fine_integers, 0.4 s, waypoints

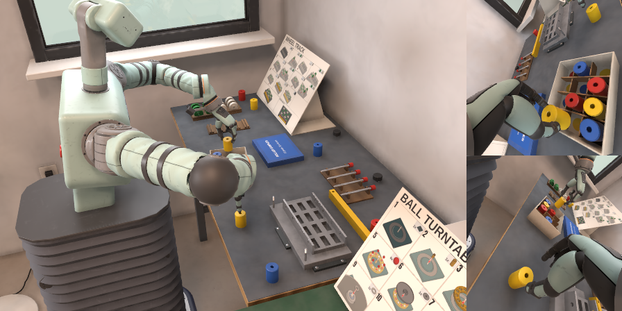R 374 -167 864, 0 1 -100, 33 94 1, 29, tips 12 11 105, 12 68 106, 6 37 63. L 433 156 885, 2 8 -100, -70 71 4, 17, tips 13 -18 104, 13 -58 105, 6 -38 53. Base. Camera 111 -1150 1648, 21 82 -53, 96 -29 -6
37377,-16744,86368,5281,30962,117,2890,1218,1079,10465,1225,6761,10566,557,3695,6257,43328,15582,88533,-11718,28562,983,1688,1267,-1844,10433,1275,-5783,10521,556,-3802,5286,0,0,0

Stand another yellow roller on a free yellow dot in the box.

37378,-16757,86327,5286,30971,77,2880,1230,1047,10467,1227,6682,10567,558,3700,6184,43011,15749,88444,-11721,28620,1041,172,1361,-2906,10228,1399,-4777,10296,556,-3805,5278,34,38,11
